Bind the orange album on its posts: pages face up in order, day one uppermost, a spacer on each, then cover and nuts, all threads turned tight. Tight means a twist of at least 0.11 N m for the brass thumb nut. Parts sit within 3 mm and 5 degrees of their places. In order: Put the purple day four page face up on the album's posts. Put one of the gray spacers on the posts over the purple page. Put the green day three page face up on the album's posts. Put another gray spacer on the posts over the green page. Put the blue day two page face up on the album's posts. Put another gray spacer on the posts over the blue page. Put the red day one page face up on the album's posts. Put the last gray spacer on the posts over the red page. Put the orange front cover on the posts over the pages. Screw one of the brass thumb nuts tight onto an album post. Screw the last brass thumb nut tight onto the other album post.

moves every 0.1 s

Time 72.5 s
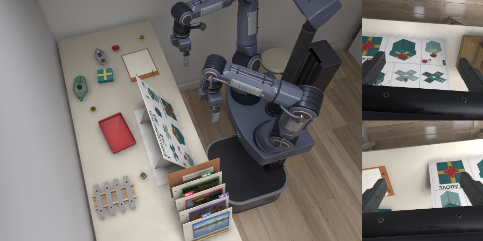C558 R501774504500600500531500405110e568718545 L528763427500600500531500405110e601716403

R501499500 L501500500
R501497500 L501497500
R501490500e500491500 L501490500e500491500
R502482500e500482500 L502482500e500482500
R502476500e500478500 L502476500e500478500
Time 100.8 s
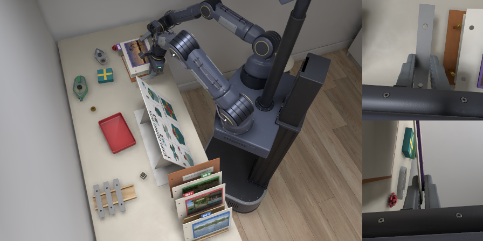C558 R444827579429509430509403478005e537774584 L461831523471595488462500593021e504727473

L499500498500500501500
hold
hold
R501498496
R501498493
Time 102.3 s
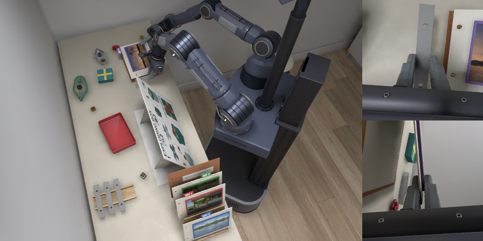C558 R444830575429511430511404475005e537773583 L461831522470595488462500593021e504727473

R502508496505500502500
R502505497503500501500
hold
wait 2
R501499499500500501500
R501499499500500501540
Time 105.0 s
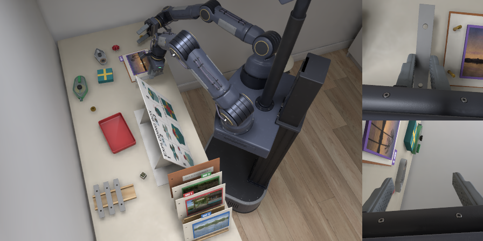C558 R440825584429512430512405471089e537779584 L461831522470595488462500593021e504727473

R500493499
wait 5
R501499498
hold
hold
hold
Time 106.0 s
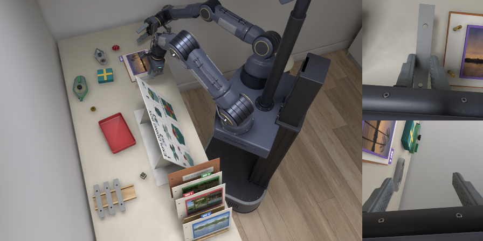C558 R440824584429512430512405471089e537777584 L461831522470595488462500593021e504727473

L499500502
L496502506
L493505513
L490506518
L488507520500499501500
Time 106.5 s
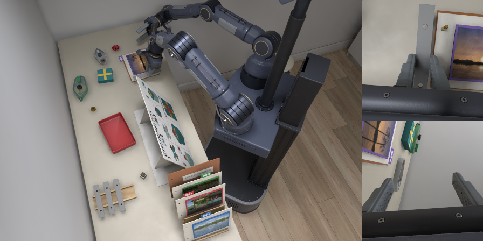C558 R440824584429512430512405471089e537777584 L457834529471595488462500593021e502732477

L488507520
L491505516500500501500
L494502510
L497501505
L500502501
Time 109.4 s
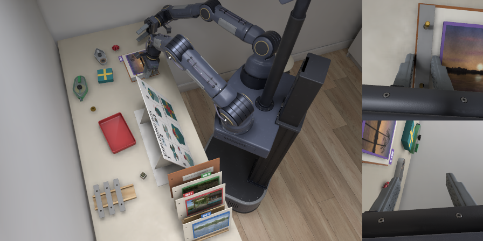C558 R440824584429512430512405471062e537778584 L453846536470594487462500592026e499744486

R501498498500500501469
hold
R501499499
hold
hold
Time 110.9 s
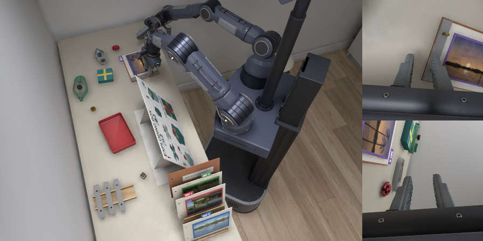C558 R440824584429511430513405471031e537778584 L458824523478598500439486578026e502726468

L519467456520474492500
L519466456520473492500
L519466457520474492500
L518467457519474492500
L517467454518473491500
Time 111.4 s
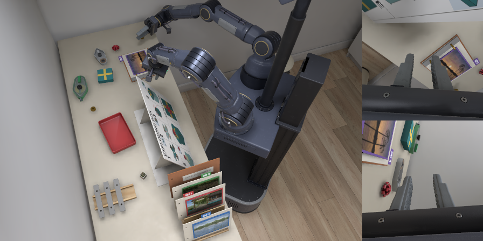C558 R440824584429512430513405471031e537778584 L468805499485595528407476530026e516708434

L517470453514473491500
L517475451509474491500
L518479449505474491500
L519482445501473490500
L520484444499473489500
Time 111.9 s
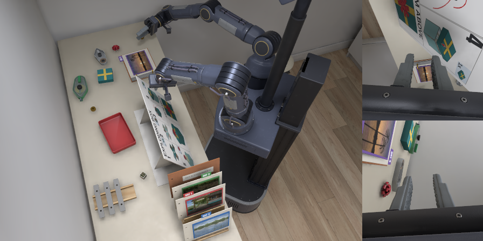C558 R440824584429512430513405471031e537778584 L478793471484593532403491477026e542702414

L519484443498473488500
L519484444498474488500
L519484443498474488500
L519484443498473489500
L520483443498473489500
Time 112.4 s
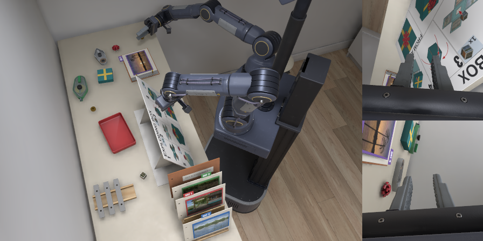C558 R440824584429512430513405471031e537778584 L489784441490597524427509433026e565702408

L520484444498474488500
L520484442497473488500
L519485443496474489500
L520485442495473490500
L521489442492473492500
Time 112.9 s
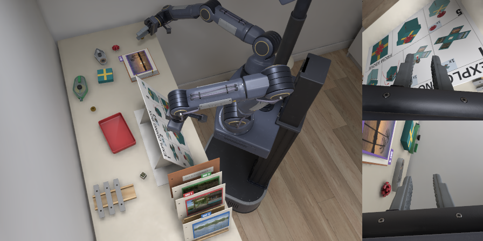C558 R440824584429512430513405471031e537778584 L499776410499599516471515405026e576703412

L522494440488474494500
L523497439485474496500
L524498438482473497500
L523499442482476497500
L521500447483478497500
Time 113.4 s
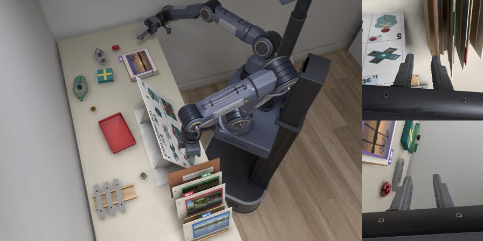C558 R440824584429512430513405471031e537778584 L512775379504599488519487403026e579701419

L517500457486482498500
L511499472491489499500
L506499484495494499500
L503499493
hold
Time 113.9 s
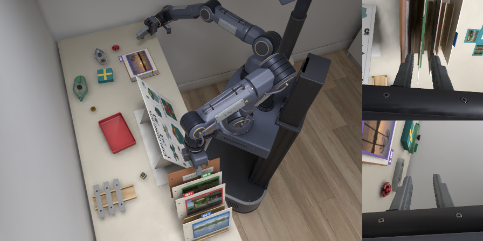C558 R440824584429512430513405471031e537778584 L516775369508597478534476409026e576700421

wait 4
R501499500 L501500500
hold
R501499500 L501500500
hold
hold
L500501499500500500492
L499504498
L499509497
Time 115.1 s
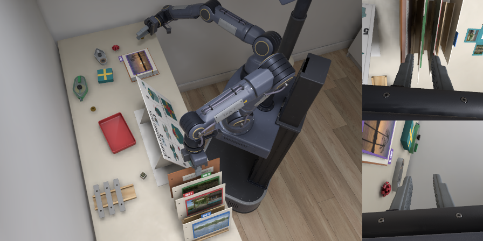C558 R440824584429512430513405471031e537779584 L515776368508597477533476409022e576700421

L500515495
L501523493
L503528493
L504528493
L504527493
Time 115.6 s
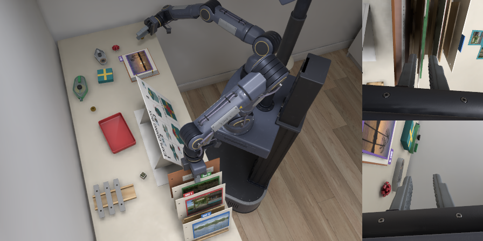C558 R440824584429512430513405471031e537779584 L516789365509597477534476409018e569700419

L503523494
L502518496
L502511498
L502505499
hold
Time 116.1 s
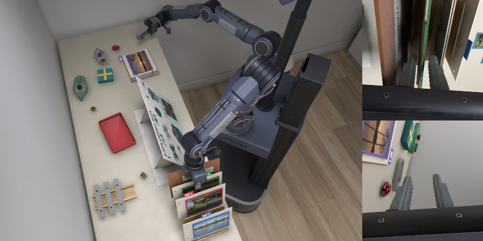C558 R440824584429512430513405471031e537779584 L516798363509597477533476409018e564699417

L501500499
hold
hold
L501499500500500500482
hold
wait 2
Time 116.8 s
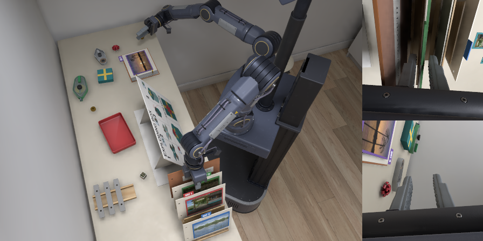C558 R440824584429512430513405471031e537779584 L516798363509597477533476409018e564699417

hold
hold
R502498499 L501499500
R503495496501499503500 L501497501
R506489491502499507500 L500492501
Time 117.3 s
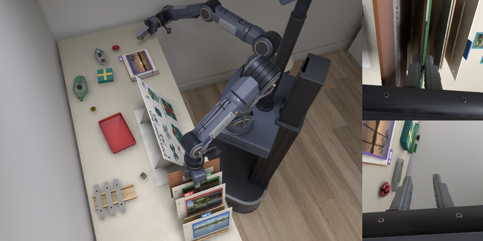C558 R440823583429511430514405471031e537777584 L516797363509597477533475409005e564699417

R511480482503498513500e502475500 L499484503
R516472474504497519500e504469499 L498475505
R521465467505495524500e507469500 L497465507
R523461463505494527500e508471500 L496458508e516500507
R524459461506494528500e507474499 L494453510498499503500
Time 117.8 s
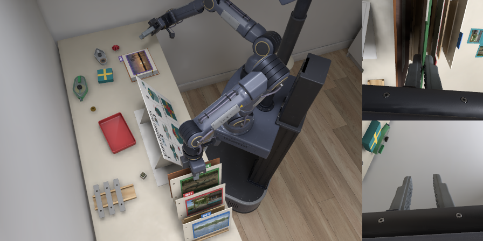C558 R449807568434490426549420466031e540761585 L514782366508597477533476409005e572700420

R525458460506495529500e507476498 L492450511496499506500
R526459460506494529500e506479496 L492449511493500511500
R526460461506494529500e504482495 L491447512490500516500
R527460461506494530500e503482493 L489445514487499520500
R527461461506494529500 L489445515486499523500
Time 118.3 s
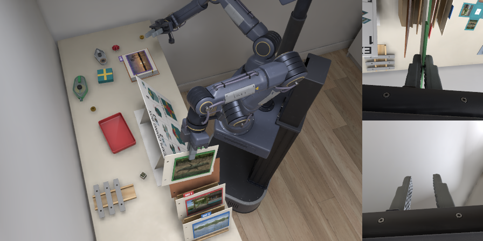C558 R463785547454467418586463466031e544749582 L509753373486591462541470414005e589703426

R527461460506494529500 L489450519489499522500
R527462460506494529500 L489459526496498519500
R526463461506495529500 L487474536507497514500
R527462460505495529500 L486487546518496510500
R526465462505495527500 L485498554526496506500
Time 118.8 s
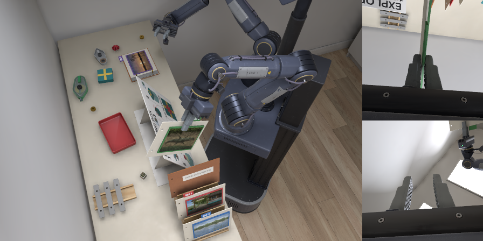C558 R477764525483459410595517474031e546737577 L502734391461584462554487417005e598707431

R524469466505495525500e504480485 L485504559531497503500
R519476475504496520500 L486507560533497500500
R513483483503497513500 L486509560533496497500
R507491491502498507500 L486510560533494494500
R503497497 L487511559532494491500
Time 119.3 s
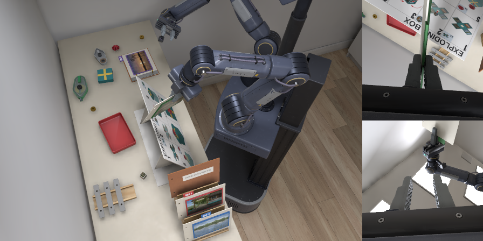C558 R486753513502463407586548482031e548730571 L493738424463592512562534429005e590704425

L487511558531494489500
L487510557531493488500
L487510557531493488500
L487509556531493488500
L488507549528494489500
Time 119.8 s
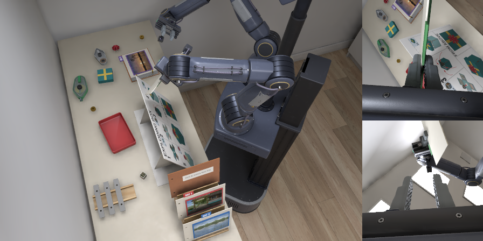C558 R486753513502463407586548483031e548730571 L485744455478578558579550463005e577701419

L490506541524495490500
L493504529517496493500
L496503517510497496500
L499501507505499498500
hold
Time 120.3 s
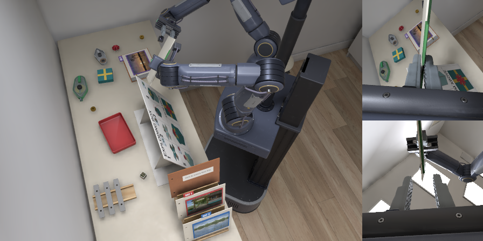C558 R486753513502463407586548483031e549730571 L481746469482562577586548482005e570700416

R501499499
hold
hold
R501498498
R501497494
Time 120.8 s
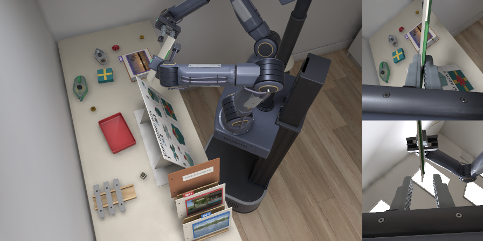C558 R486753512502463407586548483031e549730571 L481746469482562577586548482005e569700416

R501494488
R501491482
R502489476500499500500
R502489473
R502490475
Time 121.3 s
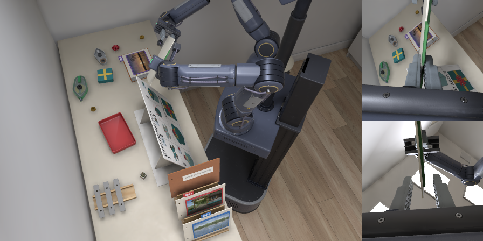C558 R486748500503463407586548484031e548727567 L481746469482562577586548482005e569700416

R502492481
R502494488
R501497494
R501498498
hold
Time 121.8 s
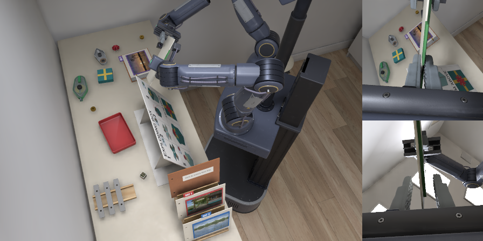C558 R486746495503463407586548483031e548725565 L481746469482562577586548482005e569700416

hold
hold
R502500500500500500469
hold
hold
R501499500
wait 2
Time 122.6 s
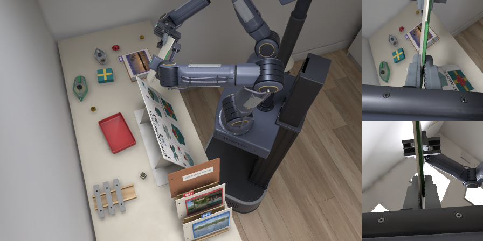C558 R486746495503463407586548484006e548725565 L481746469482562577586548482005e569700416

hold
L502499501500500501500
hold
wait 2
L502499500500500500529
hold
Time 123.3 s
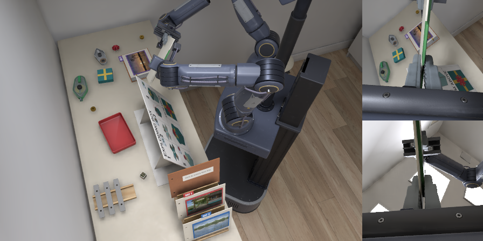C558 R486746495504463407586548484005e548726565 L481746469482562577586548482005e570700416

hold
hold
L501500500
hold
L501498498
